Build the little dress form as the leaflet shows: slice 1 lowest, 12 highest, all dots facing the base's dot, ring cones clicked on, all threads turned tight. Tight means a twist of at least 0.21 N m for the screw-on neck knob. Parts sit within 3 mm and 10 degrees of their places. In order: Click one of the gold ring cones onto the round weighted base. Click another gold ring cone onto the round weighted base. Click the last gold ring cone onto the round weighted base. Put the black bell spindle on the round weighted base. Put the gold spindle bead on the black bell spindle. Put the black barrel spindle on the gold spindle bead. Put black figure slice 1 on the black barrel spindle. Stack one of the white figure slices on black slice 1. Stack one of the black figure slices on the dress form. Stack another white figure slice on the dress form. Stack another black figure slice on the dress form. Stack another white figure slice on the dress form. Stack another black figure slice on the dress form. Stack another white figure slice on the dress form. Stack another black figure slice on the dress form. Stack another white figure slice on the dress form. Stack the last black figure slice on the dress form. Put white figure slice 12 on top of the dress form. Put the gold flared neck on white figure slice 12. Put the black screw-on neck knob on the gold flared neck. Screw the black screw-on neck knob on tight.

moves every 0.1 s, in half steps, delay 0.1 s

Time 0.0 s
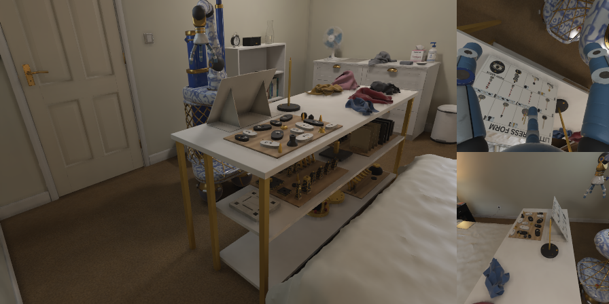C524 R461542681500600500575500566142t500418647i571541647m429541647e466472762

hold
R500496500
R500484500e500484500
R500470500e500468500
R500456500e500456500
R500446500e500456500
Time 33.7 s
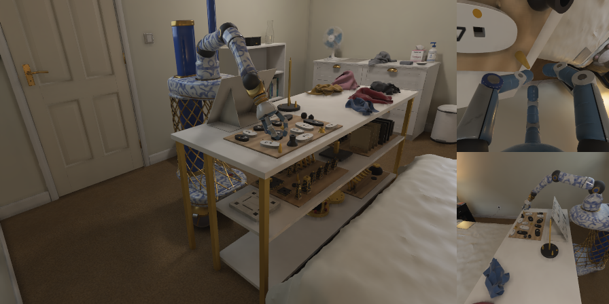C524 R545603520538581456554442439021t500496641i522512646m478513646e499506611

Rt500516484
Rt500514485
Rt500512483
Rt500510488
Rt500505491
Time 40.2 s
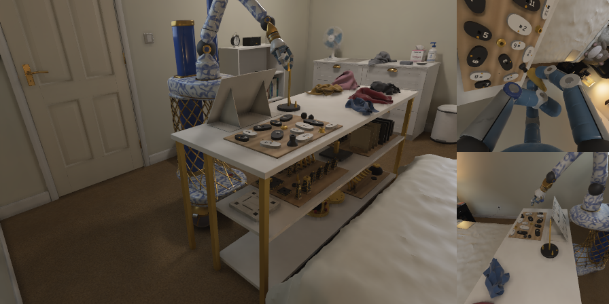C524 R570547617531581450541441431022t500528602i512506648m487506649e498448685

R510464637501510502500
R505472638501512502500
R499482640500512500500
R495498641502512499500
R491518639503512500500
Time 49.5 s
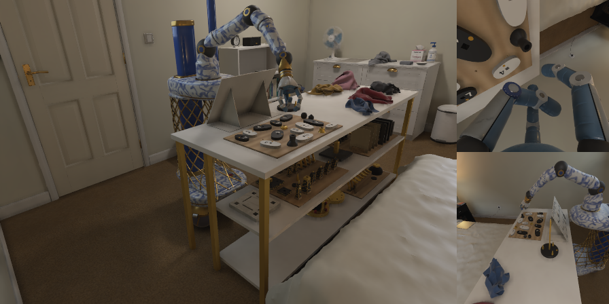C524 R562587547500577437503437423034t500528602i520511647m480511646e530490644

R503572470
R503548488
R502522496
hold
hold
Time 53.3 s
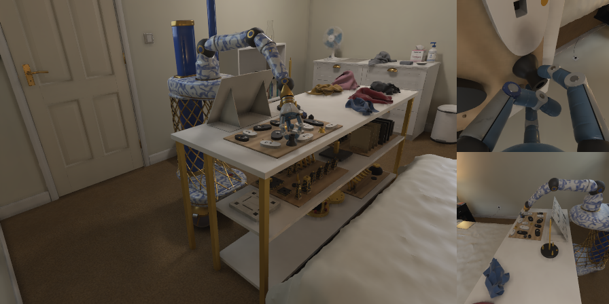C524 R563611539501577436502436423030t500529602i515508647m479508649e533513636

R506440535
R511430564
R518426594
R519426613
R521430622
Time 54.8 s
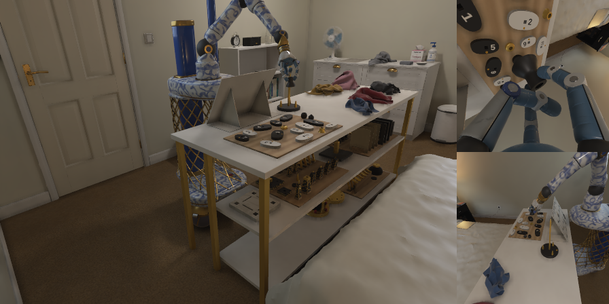C524 R575561618512577437514436424029t500529602i514508647m478507649e522463697

R520436624498468501500
R520436624500468500500
R519436626500466500500
R520438624500468500500
R521438626500468500500
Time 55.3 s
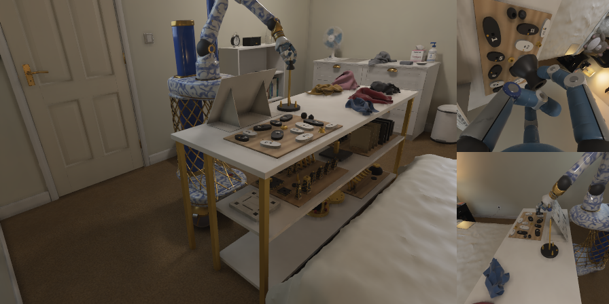C524 R581545651530577443536436432029t500529602i514508647m478507649e500451706

R521440626501472502500
R521444622500474503500
R519454613500478500500
R516470595500484500500
R511494562500490500500
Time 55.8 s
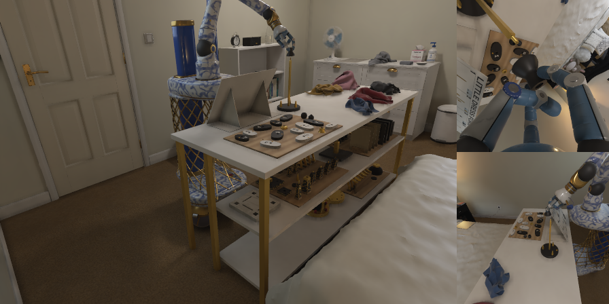C524 R586531682541577451550436442029t500528602i514508647m478507649e488446704

R508514534
R504516515
hold
hold
hold
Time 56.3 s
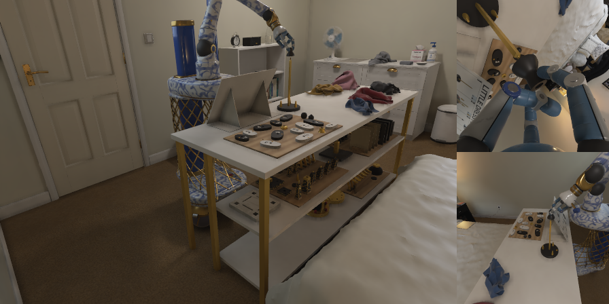C524 R587533688543577452552436443029t500528602i514508647m478507649e489447708

hold
R500502500497500502500
R503504500495500506500
R504506502493500508500
R504508502493500508500
R502510499
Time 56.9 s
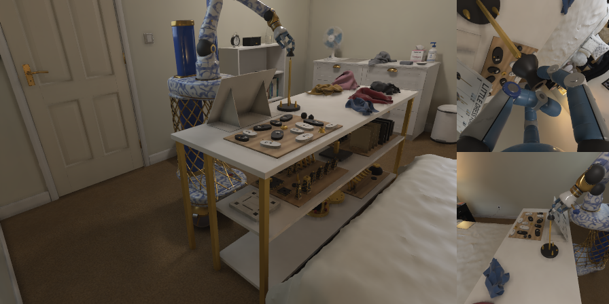C524 R587534689540577450554436446029t500529602i514508647m478507649e491448709

R502510499
R500510500
R500510500
R500512500
R499512498
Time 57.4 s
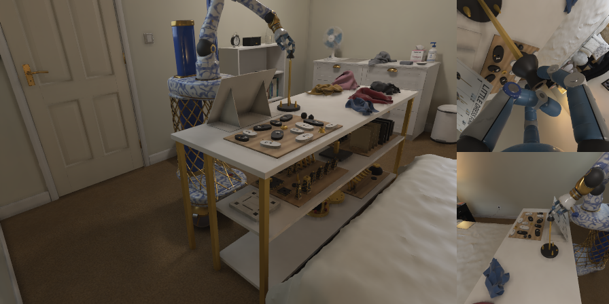C524 R588537688539577449556436447029t500528602i514508647m478507649e493450712

R497512500
R498510501
R500510500
R500512500
R500512500
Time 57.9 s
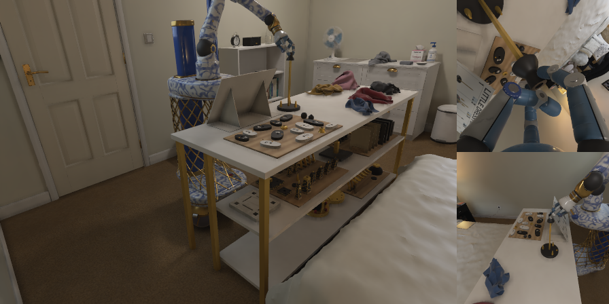C524 R587540688539577449556436447029t500528602i514508647m478507649e494450713

R500510500
hold
hold
hold
R500514500
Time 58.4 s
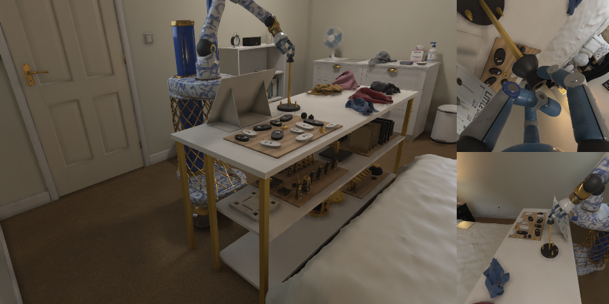C524 R587542688539577449556436447029t500528602i514508647m478507649e494451714

R500534500
R500562500
R500584500
R500604500
R499616498
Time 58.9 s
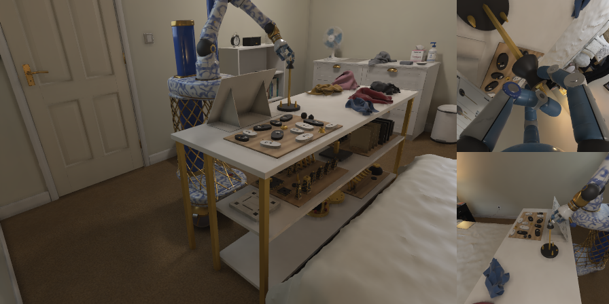C524 R588553688539576448556436447029t500529602i514508647m478507649e499456719

R497622500
R499622498i499500500
R499622498t500499503
R499620498t500499501i498500499
R500612500t500498501i494500497
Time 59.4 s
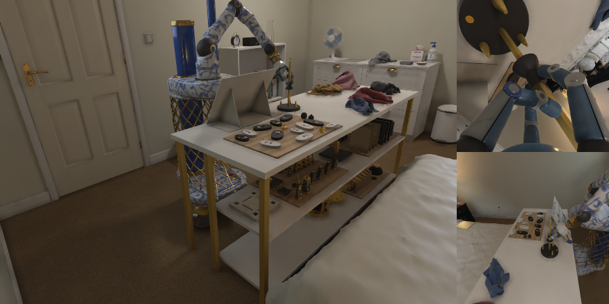C524 R587584688539576448555436447030t500529601i517508648m479507649e512475736

R500600500i490499495
R500574500i487499495
R500546500
R500522500
hold
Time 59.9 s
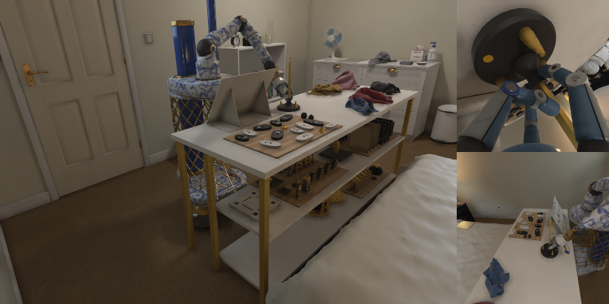C524 R588606688539576448555436447028t500526602i516508647m480507649e519495745

hold
hold
Rt500502500i506503499m493504500
Rm494503499
Rm494503499
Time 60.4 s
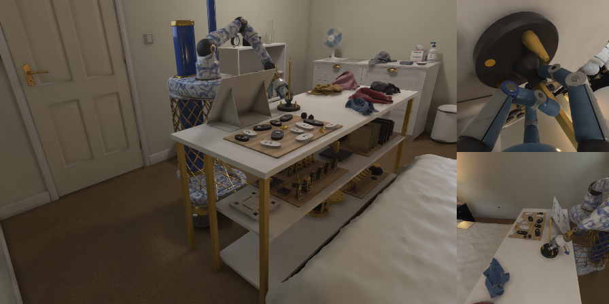C524 R588608688539576448555436447029t500527602i516508647m478507649e519496745

Rt500502501i507504500m493504500
Rt500502501i509505501m491505501
Rt500501499i509506501m493504501
Rt500500498i508505501
Rt500499497m499501500
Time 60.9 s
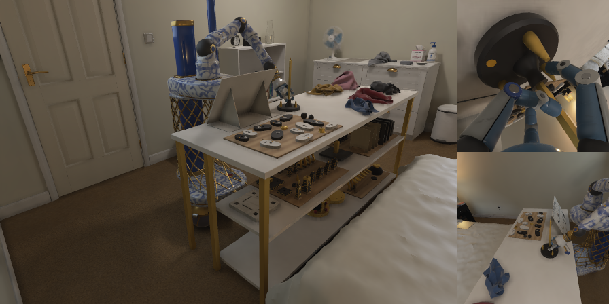C524 R587607688540576448555435447048t500529602i527515647m468513649e519497746

Rt500498499
Rt500498502
Rt500499503m500502500
Rt500501502m501503499
Ri500501500
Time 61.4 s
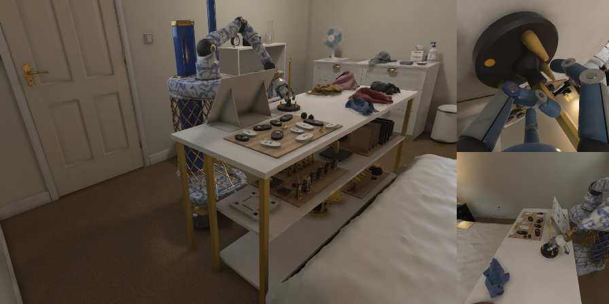C524 R588607688539576448555436447051t500527602i532518647m467514649e519496745

Rt500501500m500502499e504496495
Rt500501499e509490486
Rt500501500e511486482
R498494504t500500502
R490482513t500500503e493472490
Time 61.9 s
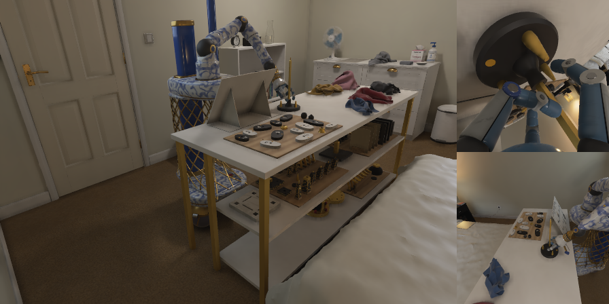C524 R588607688539576448555436447053t500529601i532518647m467517648e520495743

R478462521t500499502
R467432527500502500500t500499500m500501499
R460406527500506500500t500500499
R454388522500512500500
R452378509501516502500m500501500
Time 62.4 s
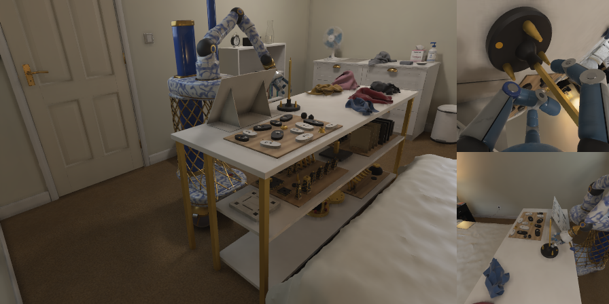C524 R581594693539576448554436446052t500528603i532518647m467518647e512480740

R452376493501520502500
R456376478500524500500
R461378461500528500500
R467386442501530502500
R478400417501534502500
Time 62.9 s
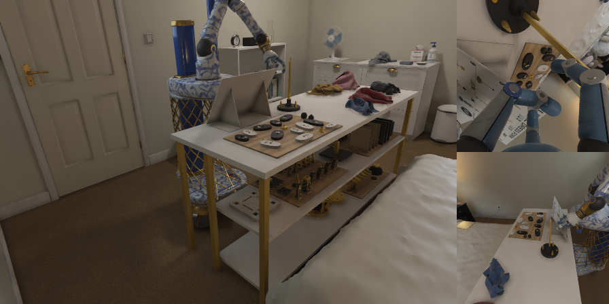C524 R569563691530577444544437436053t500529603i532519647m467519647e496455721

R488420397500536500500
R501448380500538500500
R506474371502536499500
R508500367502536499500
R507520368499534498500
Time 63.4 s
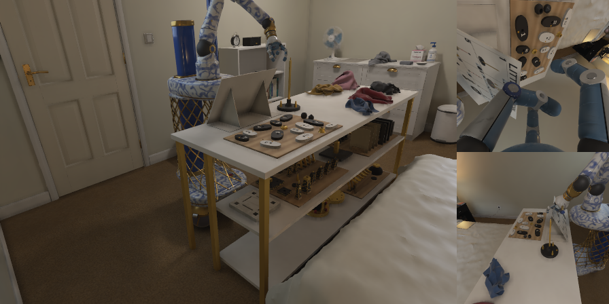C524 R567546664512579440522439424053t500529603i532519647m467519647e494448706

R506540371499532498500
R504554378500528497500
R499566381500526497500
R497574385500526497500
R497582392500524497500
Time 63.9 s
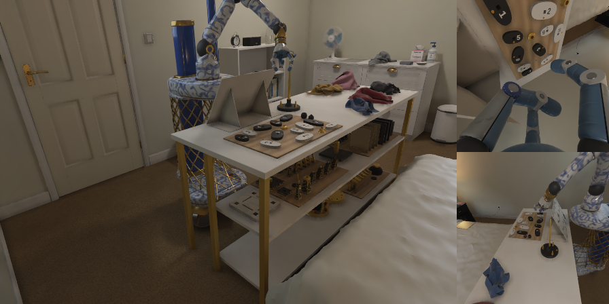C524 R567556631495579439499439421053t500529603i532519647m467519647e514458701

R496590398499522496500
R494596405501520494500
R494602412502518496500
R496610418500516497500
R499612428500514497500
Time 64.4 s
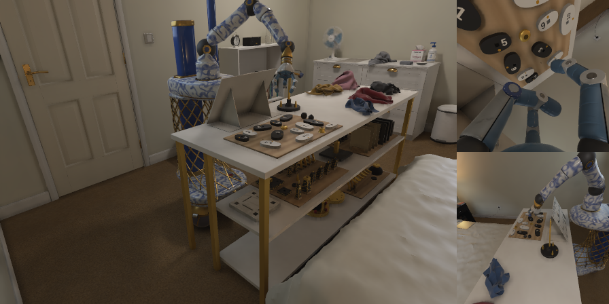C524 R566580605484580442482440422053t500529603i532519647m467519647e535476687

R503608443500510497500
R501598457500506497500
R503580473
R502558486
R502530496
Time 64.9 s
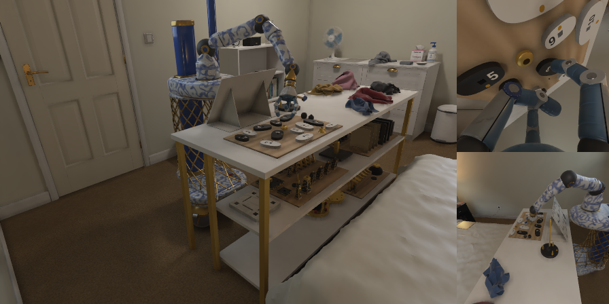C524 R566605591479580443475440424053t500529603i532519647m467519647e545498675

hold
R500500500
R500500500
R500506500
R494520502
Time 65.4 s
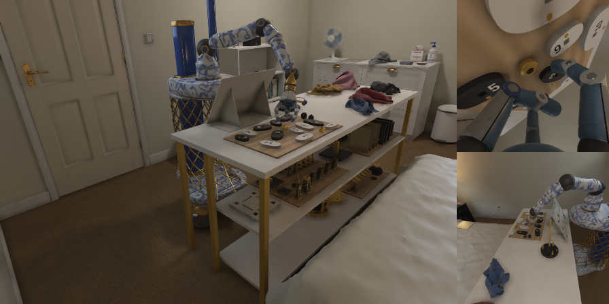C524 R566609591480580443475440424053t500529603i532519647m467519647e546501674

R491534504
R492540503
R498538501
R500522500
hold
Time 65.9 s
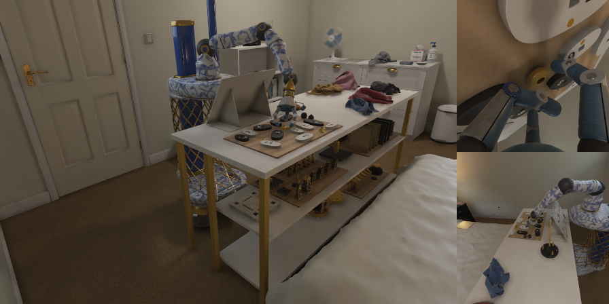C524 R565617591480580443475440424053t500529603i532519647m467519647e548507674

hold
hold
R500500500500502500500i492495500m508496500
hold
Ri492495500m508496500
Ri493496500m508495500
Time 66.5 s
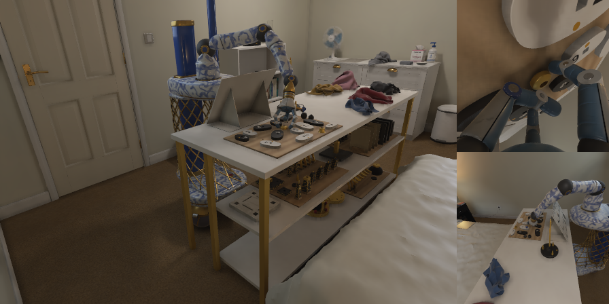C524 R565618591480580443474440424046t500529603i527516647m472516647e548508674

Ri491495499
Ri491495498m507495499
Ri491494498m510494498
Rm512494497
Rm513494495
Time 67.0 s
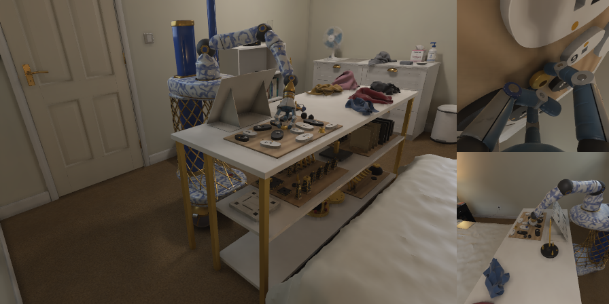C524 R565617591480580443474439425039t500529603i523513648m476513648e548508674

Ri491496497m514495495
hold
Rm514497495
R500500500m515497495
R502482499e494478495
R506456498
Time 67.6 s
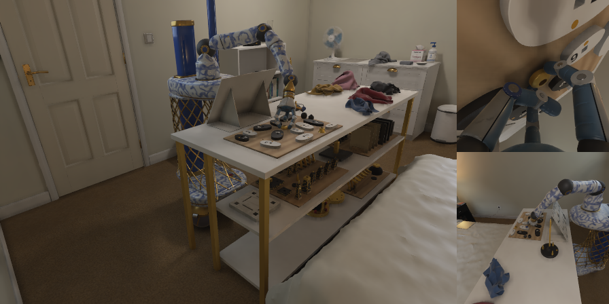C524 R565617591480580443474439425037t500529603i525511648m479511648e548508674

R519424498
R534402502500496500500
R549386509500484500500
R558380514500472500500
R563382521500454500500
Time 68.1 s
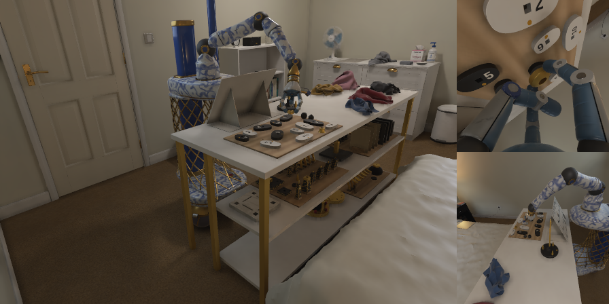C524 R573594592484580442480440423037t500529603i526510648m480511647e544493675

R562386523500440500500
R560392527500432500500
R558398531500426500500
R555406534500420500500
R552410536500416500500
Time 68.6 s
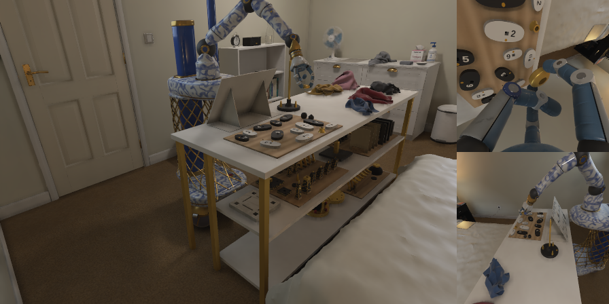C524 R590567600518580443526440424037t500529603i526510648m480511647e530470677

R549416539500416500500
R543424541500418500500
R538434541502422499500
R534440539503426500500
R532444543503426500500
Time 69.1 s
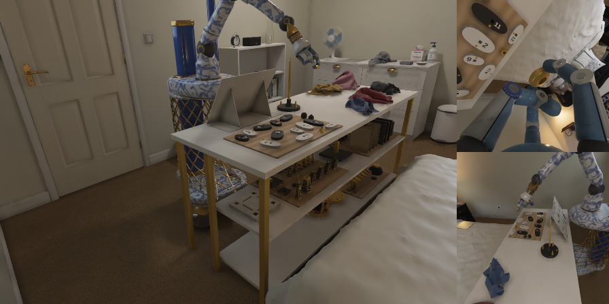C524 R602548612550581469570441460037t500529603i526510648m480511647e508456662

R531446549504422499500
R529446556504414499500e454540395
R528446561503410498500
R523448565503408498500
R516454572504408499500
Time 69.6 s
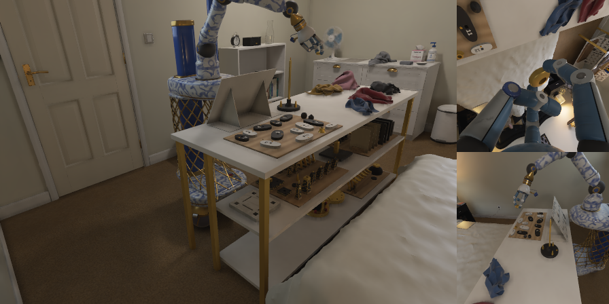C524 R610534627557581510579442518037t500529603i526510648m480511647e496462639

R508460578504406499500
R502468583504406499500
R491476589506406501500
R482486593504408502500
R471494599503410500500
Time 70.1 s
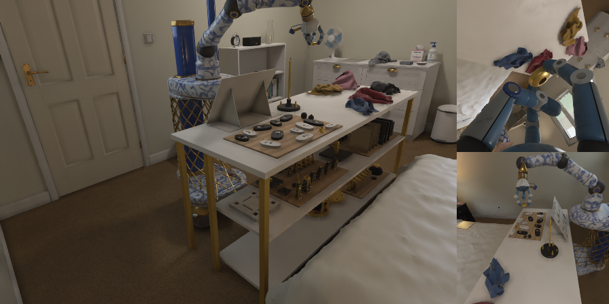C524 R610525650531581550540441570037t500529603i526510648m480511647e507478630

R461502601501412502500
R451514601502414503500
R447528599502418503500
R446548588502428503500e532528516
R451564571501442502500e524530505
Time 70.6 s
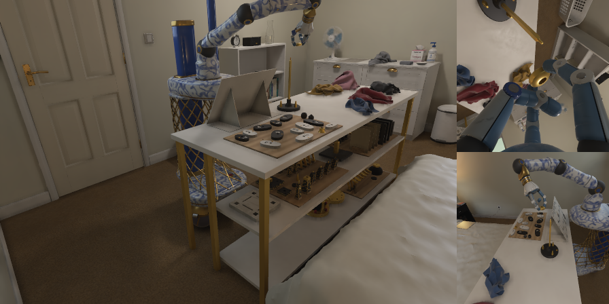C524 R597528676488581558481441579037t500529603i526510648m480511647e522485637

R468564544501464502500
R484552519501484502500
R494530505
hold
hold
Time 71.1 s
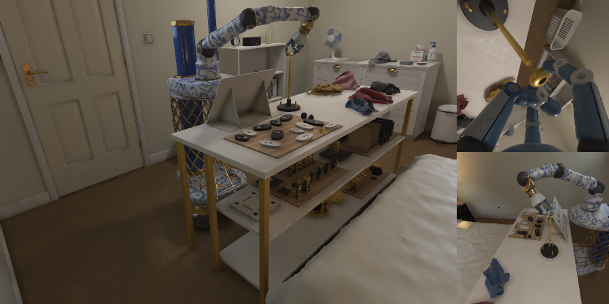C524 R591540684475580554465440572037t500529603i526510648m480511647e525491637

hold
R500502500
R501504502500500503500
R501506502498500504500
R502506503498500504500
R500506503500500503500
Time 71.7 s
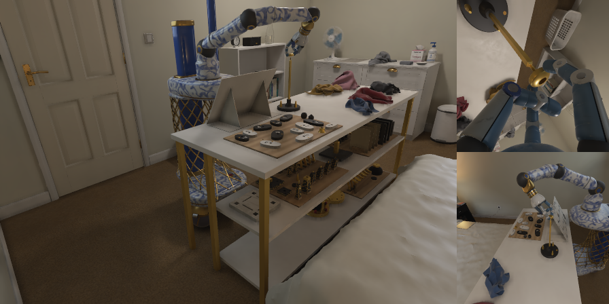C524 R591541684473580553466440573037t500529603i526510648m480511647e526491638

R500508503
R500510500
R500512500
R500512500
R500512500
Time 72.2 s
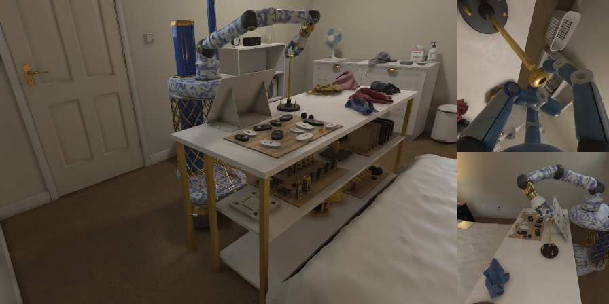C524 R591544684473580553467440573037t500529603i526510648m480511647e527492638

R500510500
R500510500
R500510500
R499512498
R499512498
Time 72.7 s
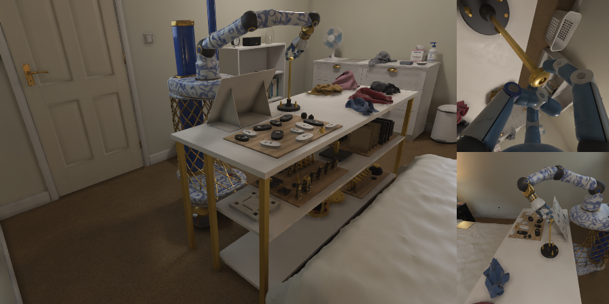C524 R591547684473580553466440573037t500529603i526510648m480511647e527494637

R500512500
hold
hold
hold
hold
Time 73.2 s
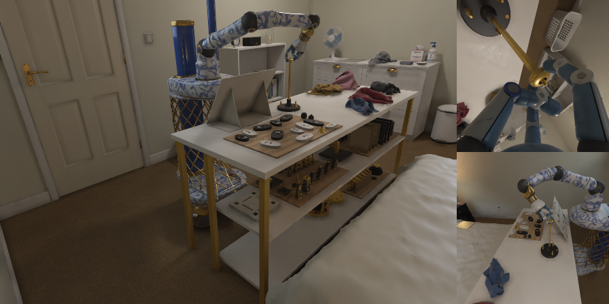C524 R591549684473580553467440573037t500529603i526510648m480511647e527494637

R500512500
R500528500
R500548500
R499566498
R500586500
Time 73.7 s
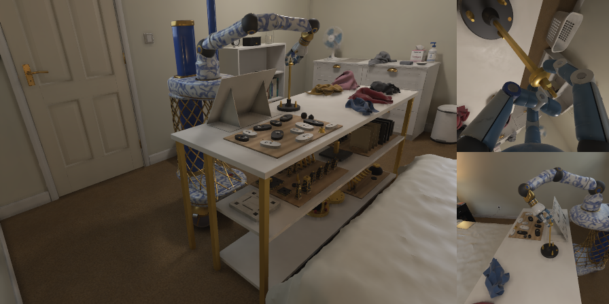C524 R591556684473580553467440573037t500529603i526510648m480511647e528497636

R500600500
R500606500
R498608501e510558490
R500606500e510562493
R500604500
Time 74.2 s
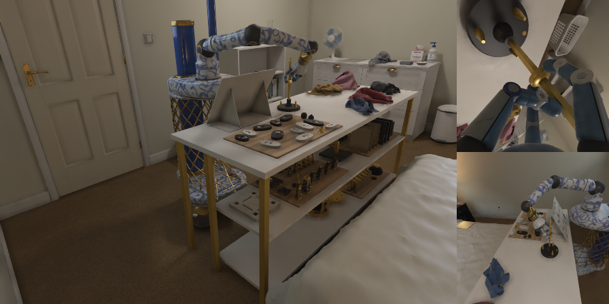C524 R590583684472580554467439572037t500529602i526510648m480511647e530509634

R499592498m500501499
R499578498t500499500m500502498
R500558500m500503498
R501538502m503502497
R501518502m506501498
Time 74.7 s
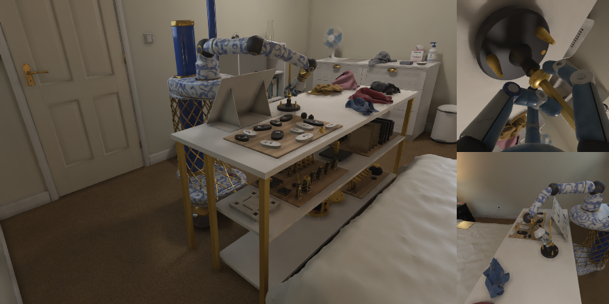C524 R590603684472580554466439572038t500528602i524510648m477513646e533522634

Rm509499498
R503500500
hold
Ri506503500m493504500
Ri508505500
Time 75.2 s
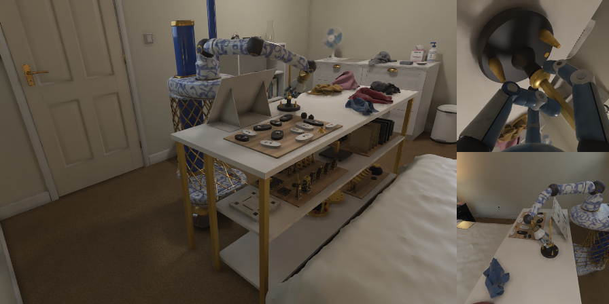C524 R590605684472580553466440572037t500528602i525510648m479513646e533523635

Rm494503498
Ri505504499m494503499
Ri500502499m497501500
Ri498502499
Ri497501499m500500501
hold
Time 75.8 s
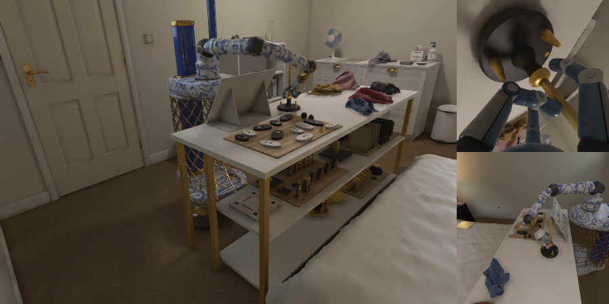C524 R590604684473580553466440572049t500528602i531516647m470517646e533523635

hold
Rm500500501
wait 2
R505486486
R511472467500504500500i500501500
R513466438500524500500
R511470414500546500500
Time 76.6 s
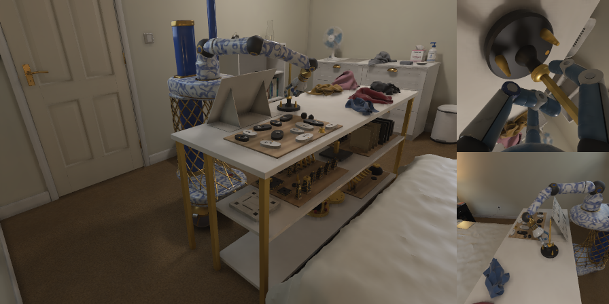C524 R592601680474580554468440573048t500528602i530517646m470517647e533522634

R502482406500568500500
R497494412500584500500
R494500422502592499500
R495502426502592499500e403458443
R494504432502592499500
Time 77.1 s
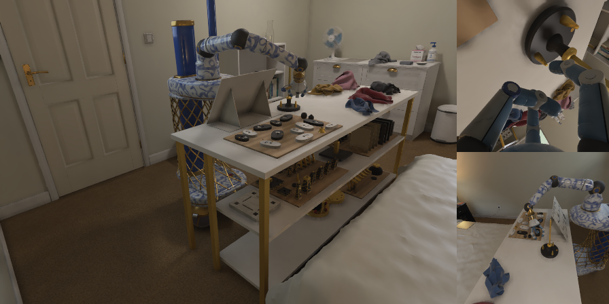C524 R594598658514580558522440577049t500528602i530517647m470517647e514513617

R497506435499592498500
R495506434499592498500
R496508431499590498500
R497514425500584500500
R496520428500572500500
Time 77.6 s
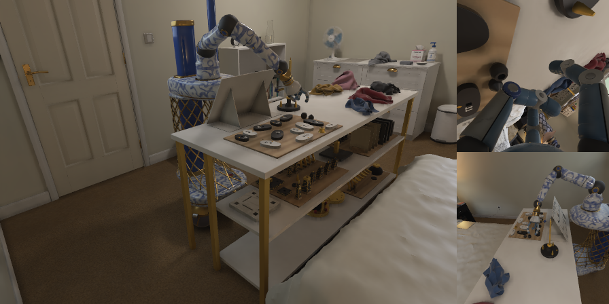C524 R594600639552580529571440538049t500528602i530517647m470517647e500497614

R499530448499548498500
R500534473497524500500
R502526489
hold
hold
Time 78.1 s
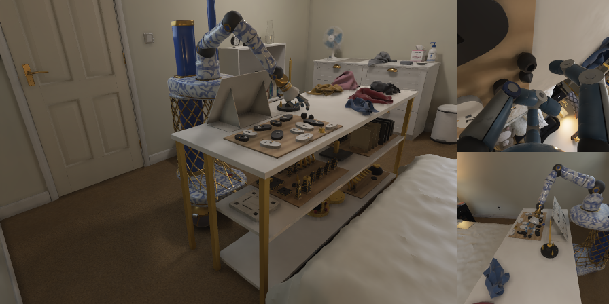C524 R594607629558580512579440515049t500528602i530517647m470517647e505493618

hold
R498510501
R498524501
R500534500
R500538500
